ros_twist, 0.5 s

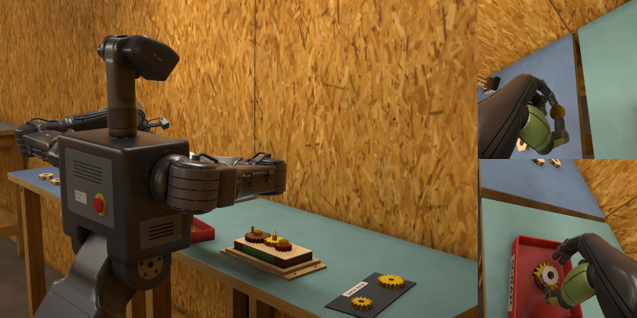R 391 265 906, 3 3 -100, 67 74 4, 50, tips 15 14 124, 24 80 126, 6 79 126, -10 40 66, -22 39 59. L 425 450 1022, 0 -1 -100, -94 -34 1, 10, tips 18 -29 106, 18 -64 108, 7 -45 63, -10 -43 56, -22 -42 51. Base. Camera -696 -1158 1453, 66 72 -20, 74 -67 0

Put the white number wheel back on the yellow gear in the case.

right_twist: {linear: {x: 0.000, y: -0.001, z: -0.022}, angular: {x: 0.00, y: 0.00, z: 0.00}}
right_gripper: {position: 0.044}
right_thumb: {thumb_x: 0.000, thumb_y: 0.001, thumb_z: -0.001}
right_index: {index_x: 0.000, index_y: 0.000, index_z: -0.001}
right_middle: {middle_x: 0.000, middle_y: 0.000, middle_z: 0.000}
right_ring: {ring_x: 0.000, ring_y: 0.001, ring_z: 0.001}
right_little: {little_x: 0.001, little_y: 0.001, little_z: 0.001}
left_twist: {linear: {x: 0.000, y: 0.000, z: 0.000}, angular: {x: 0.00, y: 0.00, z: 0.00}}
left_gripper: {position: 0.000}
left_thumb: {thumb_x: 0.000, thumb_y: 0.000, thumb_z: 0.000}
left_index: {index_x: 0.000, index_y: 0.000, index_z: 0.000}
left_middle: {middle_x: 0.000, middle_y: 0.000, middle_z: 0.000}
left_ring: {ring_x: 0.000, ring_y: 0.000, ring_z: 0.000}
left_little: {little_x: 0.000, little_y: 0.000, little_z: 0.000}
cmd_vel: {linear: {x: 0.000, y: 0.000}, angular: {z: 0.000}}
